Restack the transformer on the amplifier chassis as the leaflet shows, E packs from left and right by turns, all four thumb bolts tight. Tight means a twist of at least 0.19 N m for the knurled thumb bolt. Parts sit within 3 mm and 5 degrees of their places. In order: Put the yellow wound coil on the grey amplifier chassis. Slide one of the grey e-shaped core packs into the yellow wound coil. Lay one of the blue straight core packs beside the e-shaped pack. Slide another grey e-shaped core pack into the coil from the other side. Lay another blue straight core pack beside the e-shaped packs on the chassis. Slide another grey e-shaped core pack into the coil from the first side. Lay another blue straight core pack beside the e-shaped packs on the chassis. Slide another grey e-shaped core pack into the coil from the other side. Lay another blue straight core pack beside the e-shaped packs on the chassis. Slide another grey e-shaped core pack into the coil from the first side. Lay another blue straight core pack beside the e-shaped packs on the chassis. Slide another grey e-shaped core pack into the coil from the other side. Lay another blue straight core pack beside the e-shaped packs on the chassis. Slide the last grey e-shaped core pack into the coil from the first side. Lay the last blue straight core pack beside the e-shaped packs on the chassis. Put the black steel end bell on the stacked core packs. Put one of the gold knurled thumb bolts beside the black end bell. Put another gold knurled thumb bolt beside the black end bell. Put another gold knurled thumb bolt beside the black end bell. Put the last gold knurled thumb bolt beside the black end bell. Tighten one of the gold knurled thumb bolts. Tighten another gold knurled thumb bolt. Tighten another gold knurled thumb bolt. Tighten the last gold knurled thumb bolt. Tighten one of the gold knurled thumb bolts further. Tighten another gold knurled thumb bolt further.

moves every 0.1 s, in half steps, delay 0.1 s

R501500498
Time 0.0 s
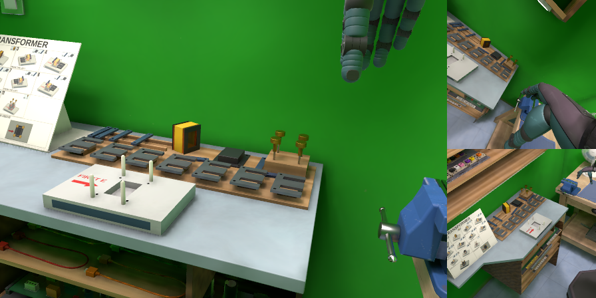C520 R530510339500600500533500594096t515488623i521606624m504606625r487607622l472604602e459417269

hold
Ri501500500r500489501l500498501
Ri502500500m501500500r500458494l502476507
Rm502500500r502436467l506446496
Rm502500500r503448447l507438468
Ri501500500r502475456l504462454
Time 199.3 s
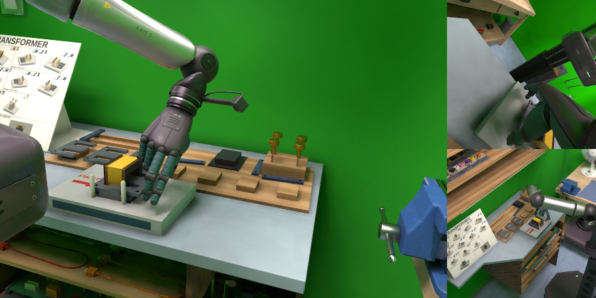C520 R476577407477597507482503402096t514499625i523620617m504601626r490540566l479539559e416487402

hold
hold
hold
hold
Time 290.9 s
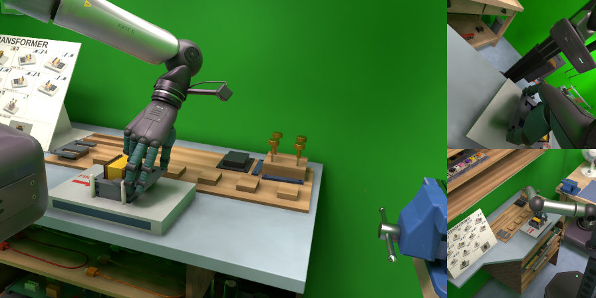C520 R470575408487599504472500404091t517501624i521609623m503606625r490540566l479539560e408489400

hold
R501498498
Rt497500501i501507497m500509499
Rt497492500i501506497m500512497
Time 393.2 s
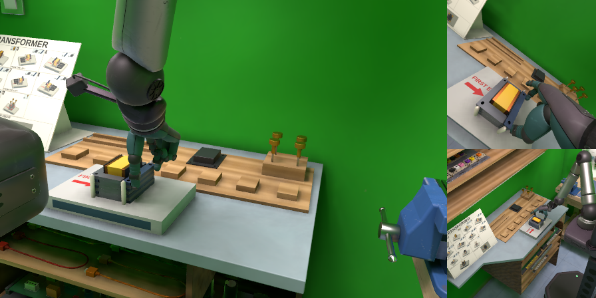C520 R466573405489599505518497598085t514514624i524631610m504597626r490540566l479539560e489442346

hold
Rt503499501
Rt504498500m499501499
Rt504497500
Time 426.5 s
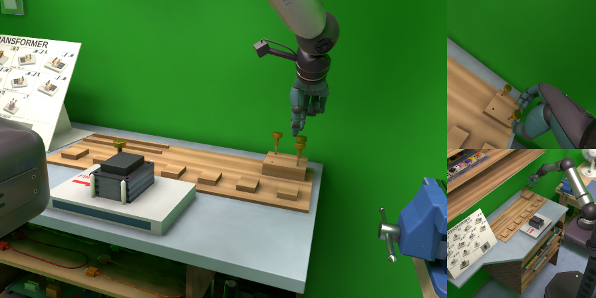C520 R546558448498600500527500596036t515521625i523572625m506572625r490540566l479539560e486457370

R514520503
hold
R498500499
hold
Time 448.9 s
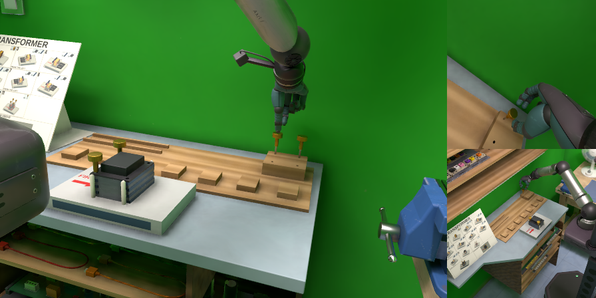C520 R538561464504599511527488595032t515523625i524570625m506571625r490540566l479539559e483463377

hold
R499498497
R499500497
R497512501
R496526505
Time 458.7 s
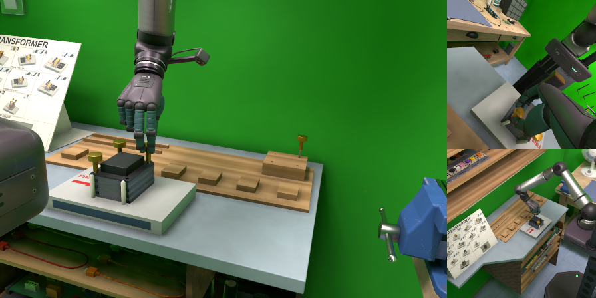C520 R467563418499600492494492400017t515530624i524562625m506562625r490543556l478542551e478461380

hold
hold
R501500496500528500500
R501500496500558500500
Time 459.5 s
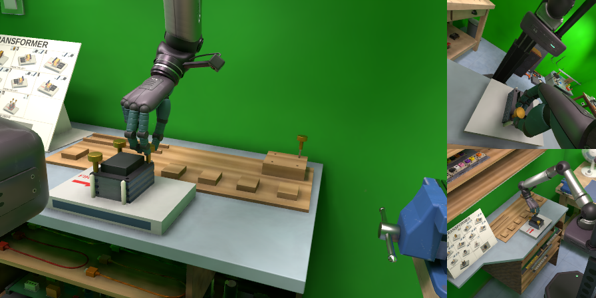C520 R467564418496600494441493420017t514530624i524561625m506562625r490543556l478542551e484463376

R500498494501636503500
R500498494500634500500
R499498496500634500500
R499498496500634500500
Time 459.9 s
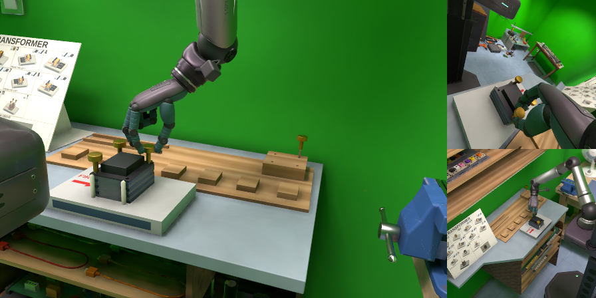C520 R467563418493600499401493488017t514530624i523561625m506563625r490543556l478542551e493457362

R497498495502636501500t505521493
R497498497502636501500
R496498499502632501500
R496500499502630501500
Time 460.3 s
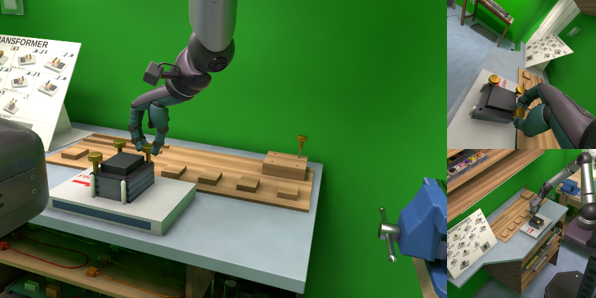C520 R467563418494600505425492565017t515530624i524561625m506562625r490543556l478542551e495448345

R497500497500624500500
R497500495498618499500e551554448
R497500495498616499500e527540503
R499498497501624498500e502526556
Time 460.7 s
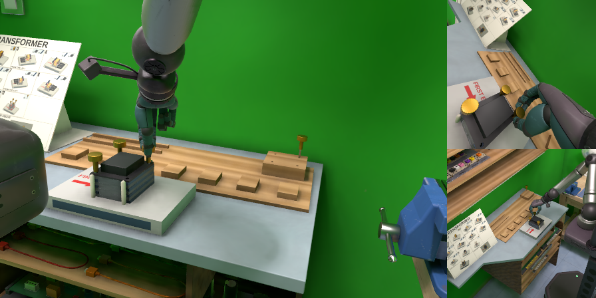C520 R467564418499600507490493599017t515530624i524561625m506562625r490543556l478542551e502451332

R498498499503630499500
R497498501503634499500
R497498501501634498500e463540635
R499498502499634497500
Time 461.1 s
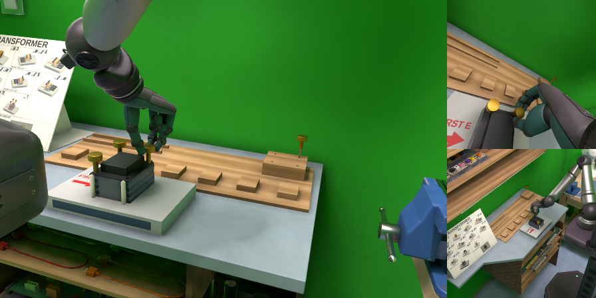C520 R467564418504600506564493577017t516530624i524562625m506562625r490543556l478542551e501456345

R500498500499634497500e458554619
R500498500499634497500
R500498500499634497500
R500498500498634499500e460538569
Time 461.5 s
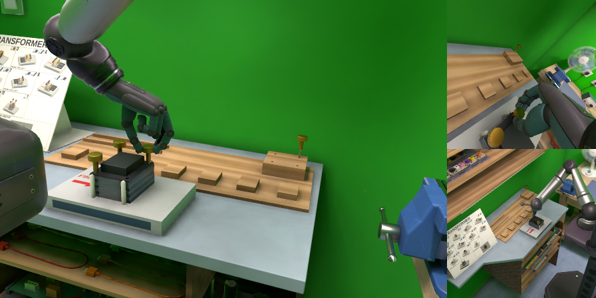C520 R467564418507600501600493506017t516530624i524561625m506562625r490543556l478542551e494464366

R503498499498634499500e451514557
R503498499498634499500t502521493e458506543
R503498499498634499500e466502533
R503498499500634500500
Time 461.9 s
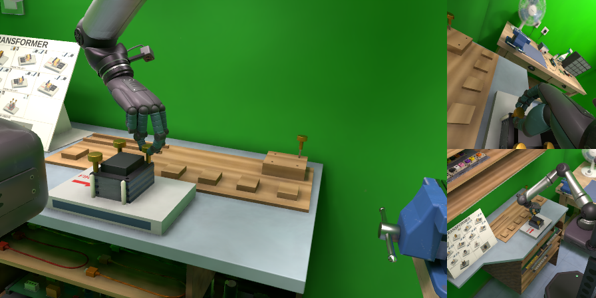C520 R467564418505600495572492431017t515530624i524561625m506562625r490543556l478542551e487468377

R503498497500634500500
R503498497500634500500
R503498497500626500500e549532468
R503498497500614500500
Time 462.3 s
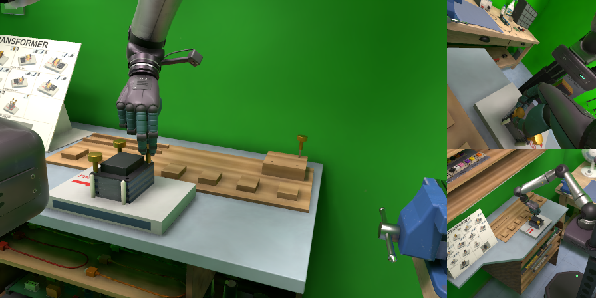C520 R467564418500600492498492400017t515530624i524561625m506562625r490543556l478542551e488472378

R503498497499584502500
R501498496499548502500
hold
hold
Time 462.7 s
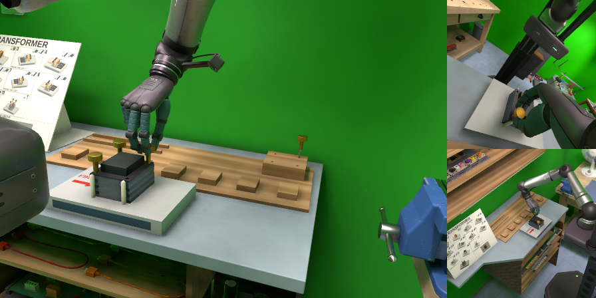C520 R467564418496600493453492412017t514530624i524561625m506562625r490543556l478542551e495475372

hold
Rt503516495i499493497m499493497
Rt501506499i500498499m500497499
Rt500499500i500501500m500501500
Rt500497500i500503500m501503500
Rt500496500i500505500m500505500
Rt501493500i500510500m500509500r500498503l500499501
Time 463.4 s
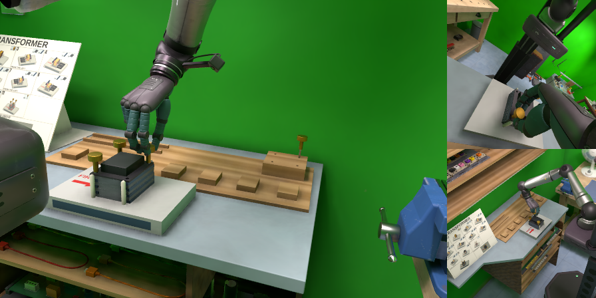C520 R467563418496600493453492412021t514527624i524563625m506564625r490543556l478542551e495475371

Rt501495500i500508500m500507500r500499503l501498505
Rt501497500m500504500r500498507l500499504
Ri500501500r500500504l500499503
Rr500500504l500500502
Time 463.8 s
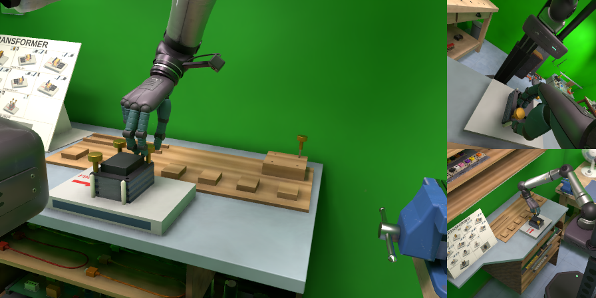C520 R467563418496600493453492412035t515522624i524572625m506572625r490541560l478540555e495475371

Rr500500502
Rr500500502l501500502
Rr500500502
Rl500500502
Rr500499501
Rr500499501l500500501
R501494498t500494500i500506500m500506500
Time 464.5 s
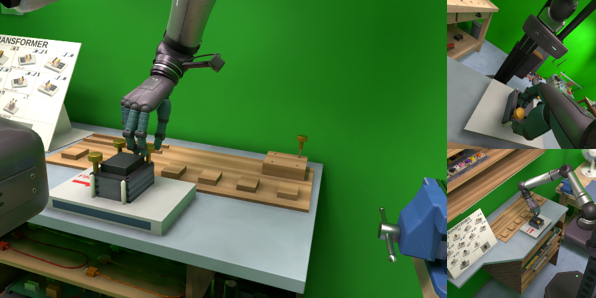C520 R467563418496600493453492412035t515521624i524572625m506572625r490541566l478540559e495475371

R501474498t500485500i500516500m500516500
R501454498500494500500t500485500
R499458497501466498500
R499476497501436498500m500503500
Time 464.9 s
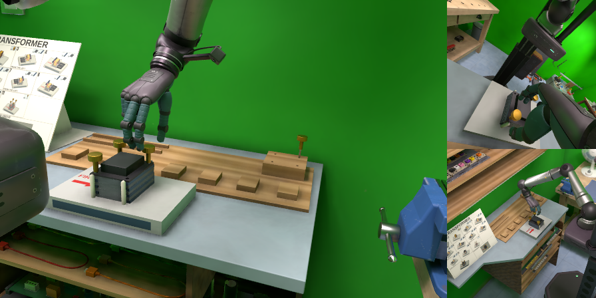C520 R467559418496600493455492411063t515508625i524586625m506586625r490540566l478539559e495473371

R496494499500412500500
R496498501500400500500
R496498499500396500500e455470527
R497498497501394498500e454456518
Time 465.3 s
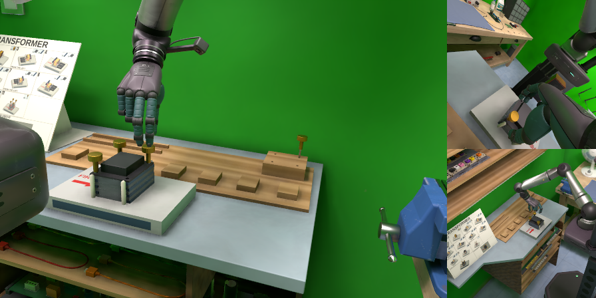C520 R467557418500600492507492401067t515506624i524587625m506588625r490540566l478539559e489470375

R499498496499394497500
R499498497499394497500
R499498497500396500500
R499498497500396500500
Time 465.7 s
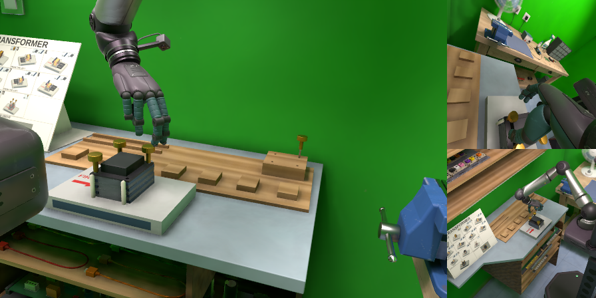C520 R467557418506600494566492426067t515506624i524587625m506588625r490540566l478539559e483462377

R499498496500396500500
R499498496501394498500
R499498496501396498500e512460451
R501498496500396500500
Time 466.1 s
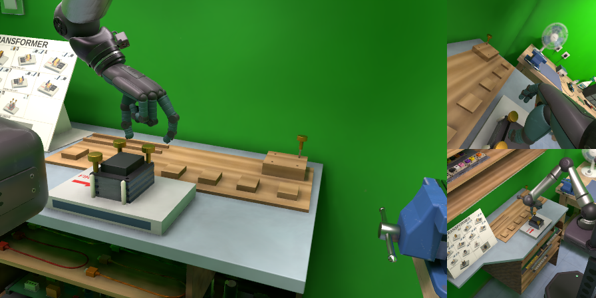C520 R467557418508600499598492481067t515506624i524587625m506588625r490540566l478539559e482454372

R501500496500396500500
R501498496500394500500
R499498496501394498500e531466415
R501498496500396500500
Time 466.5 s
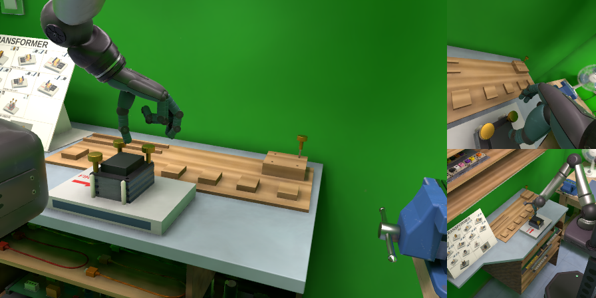C520 R467557418508600504589491545067t515506624i524587625m506588625r490540566l478539559e485447360

R506498496502396501500
R520498498502398501500e537484396
R560498503499414502500e534490400
R609498509497434501500
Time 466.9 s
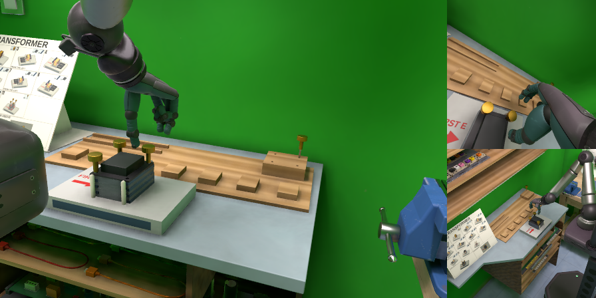C520 R469557418504600507544491589067t515506624i524587625m506588625r490540566l478539559e491442343

R649498516497464503500
R665498517497486503500
R668496521497500503500
R666496520496504501500
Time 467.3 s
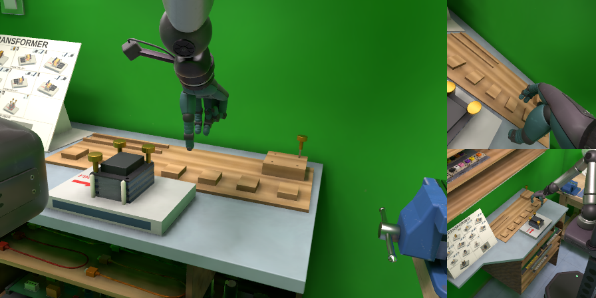C520 R494557421502600505523495597067t515506624i524587625m506588625r490540566l478539559e492440334

R664496519496506501500
R662498519496506501500
R654516518496506501500
R638540515496504501500e530566561
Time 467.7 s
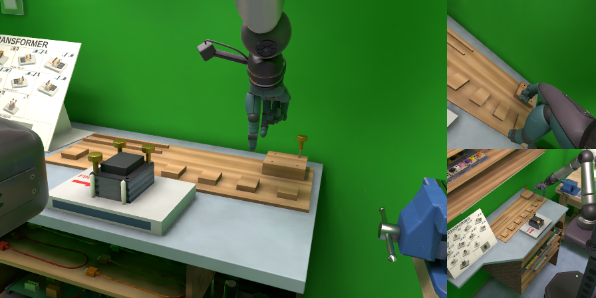C520 R523557424500600502526498597067t515506624i524587625m506588625r490540566l478539559e489440343

R595576511e549582542
R549598504e556586521
R513594500
R501570498
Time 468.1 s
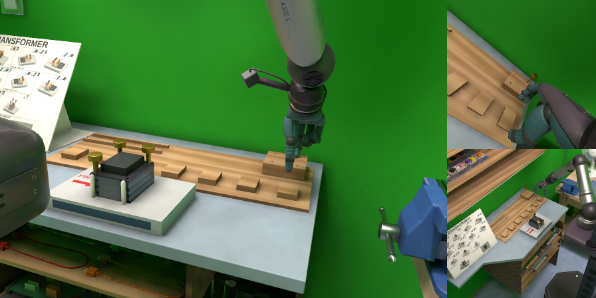C520 R539571426500600500527500596067t515506624i524587625m506588625r490540566l478539559e496453352

R498538499
hold
hold
hold
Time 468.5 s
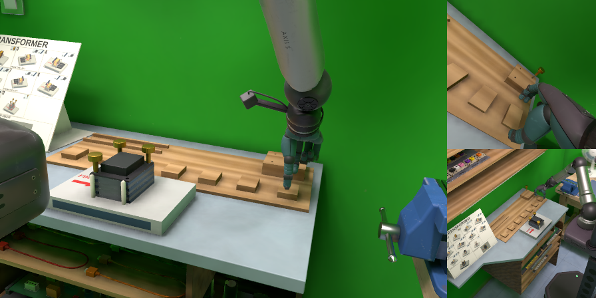C520 R540578427500600500527500596067t515506624i524587625m506588625r490540566l478539559e501460351

hold
hold
hold
R496498499
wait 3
R496514499500502500500
R496530499
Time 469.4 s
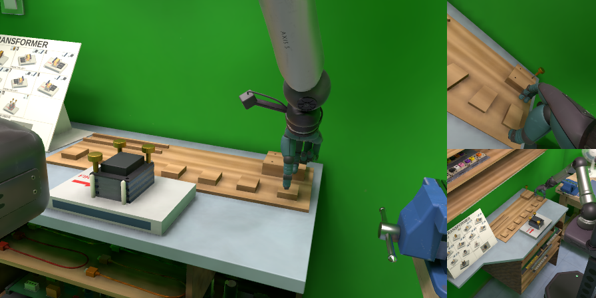C520 R539578427500600500528500596067t515506624i524587625m506588625r490540566l478539559e501460351

R496538499
R498532499
R498518499500500500500
hold
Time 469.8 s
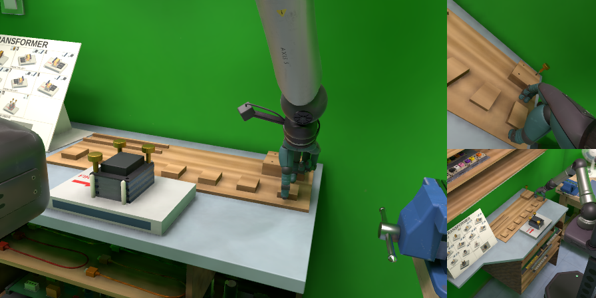C520 R539584427500600500528500596067t515506624i524587625m506588625r490540566l478539559e504465351

hold
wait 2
Rt500512500i500488500m500488500
Rt500513500
Rt500501500i500498500m500496500
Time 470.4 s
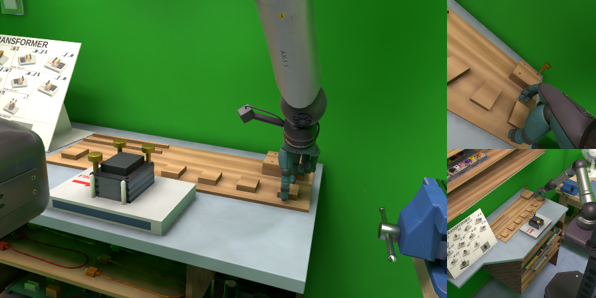C520 R539585427500600500528500596063t515508624i524585625m506586625r490540566l478539559e504465351

Rt501505499i500499500m500500499r500500499
Rt501515498i499494500m500496499r500500497l501500498
Rt502527495i499486498m500488497
Rt502525495r500500497l501501497
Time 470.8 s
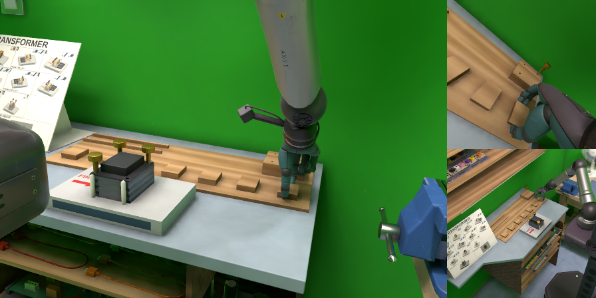C520 R539585427500600500528500596049t515515624i524579625m506579625r490540565l478539559e504465351

Rt502526494i499486497m499487497r500500497
Rl500500498
Rr500500497l500500498
Rt502525495i499487498l500500498
Rt502523495m500489497r500501497l500501498
Rt502522496i499488499m500489498r500501497l500501498
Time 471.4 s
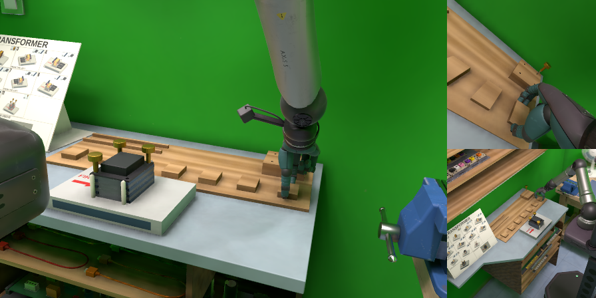C520 R539585427500600500528500596046t515516624i524578625m506578625r490540560l479540554e504465351

Rt502520496i499489499m500490498l500501498
R497498495t501519497i499490499m500491499r500501498l500501498
R497498491t501518497
R494500485t501516497i499491498m500492498r500501499
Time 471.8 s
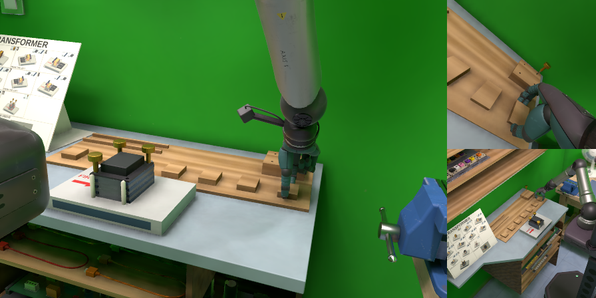C520 R539585426500600500528500596047t515516624i524578626m506578625r490541557l478542551e504465351

R494500481r499502499
R494500481t501515498i499491499
R494498481t501517497i499489499m499490498
R494498485t501520496i499487498m499489497
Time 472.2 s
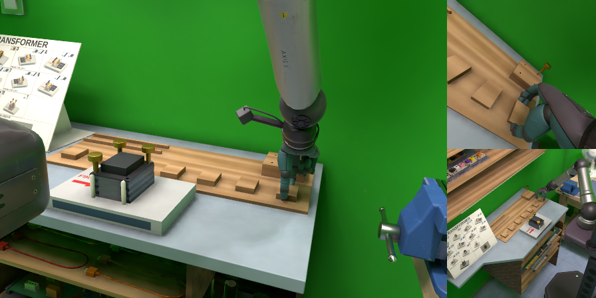C520 R538585424500600500528500596047t516517624i524579625m507578625r490543556l478542551e505465348

Rt501521496
Rt500521496
hold
hold
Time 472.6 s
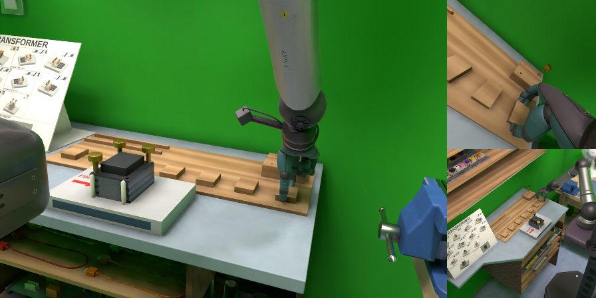C520 R538585423500600500528500596047t516516624i524578625m506578625r490543556l478542551e505465347

Rt500516498i499491499m500492499
Rt500505500i500497500m500497500
Rt500499500i500501500m500501500
Rt500497500i500503500m500503500
Rt500496500i500505500m500505500
Rt499488500i500512500m500512500r500498504l501498503
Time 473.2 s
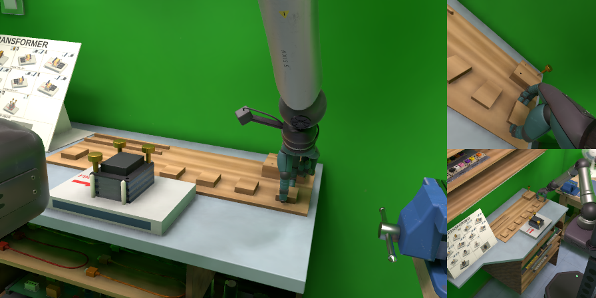C520 R538585423500600500528500596051t516514625i524580625m506579625r490543556l478542551e505464347

Rt499490500i500509500m500509500r500499503l500499503
Rt499493500r500498507l501498505
Rt500499500r500500504l500499503
Rl500500502
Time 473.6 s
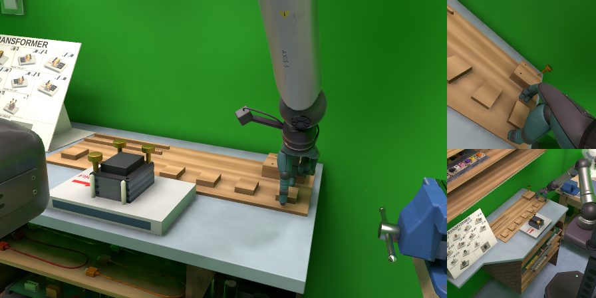C520 R538585423500600500528500596071t515504625i524590626m506590625r490542560l478540554e505465347

Rr500500502l500500502
Rr500500502
Rr500500502
Rr500500502l501500501
Rl501500501
Rr500499501
R499494497t500504500i500495500m500494500r500499501l500499501
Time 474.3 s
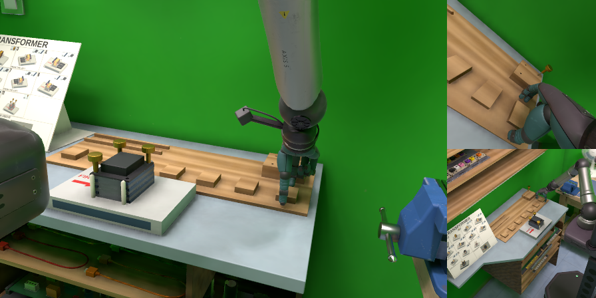C520 R538585423500600500528500596071t515504625i524590625m506590625r490541565l479540559e505465347

R499464497t500510500i500488500m500488500
R498426499t500510500m500488500
R499386504t500510500i500488500m500488500
R503368511t500509500i500495500m500495500
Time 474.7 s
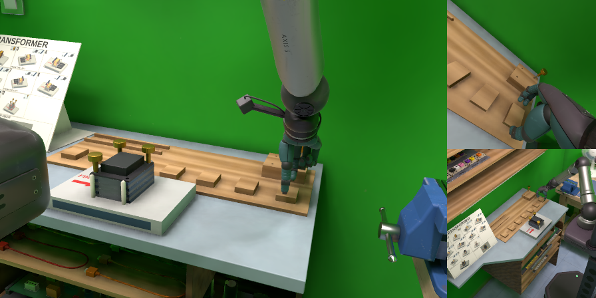C520 R538577423500600500528500596051t515513625i524579626m506578625r490540566l478539559e503460347

R518378546t500503500i500495500m500496500
R535406584500502500500t500506499i500495499m500496499r500500499
R549446618t500503500i500498500m500499500r501500500
R555478632498504499500t500509498i500496499m500496499r500500499l501500499
